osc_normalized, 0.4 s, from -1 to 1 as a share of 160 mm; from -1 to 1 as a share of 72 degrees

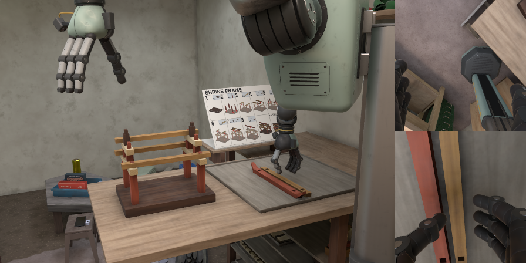R 237 -461 62, 0 0 -100, -64 -77 0, 34, tips 0 -27 145, 23 25 147, 0 25 147, -23 25 146. L 429 315 486, 0 0 -100, 0 -100 0, 126, tips 0 76 145, 23 -74 147, 0 -74 147, -23 -74 147. Base. Camera -117 880 559, 47 -85 -24, -88 -48 -3

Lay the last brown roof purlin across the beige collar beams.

[-0.001, 0.003, -0.132, 0.001, 0.003, 0.000, 0.47, 0.000, 0.000, 0.000, 0.000, 0.000, 0.000, 0.000, 0.000, 0.000, 0.000, 0.000, 0.000, 0.000, 0.000, 0.000, 0.000, 0.000, 0.000, -1.00, 0.000, 0.000, 0.000, 0.000, 0.000, 0.000, 0.000, 0.000, 0.000, 0.000, 0.000, 0.000, 0.000, 0.000, 0.000]
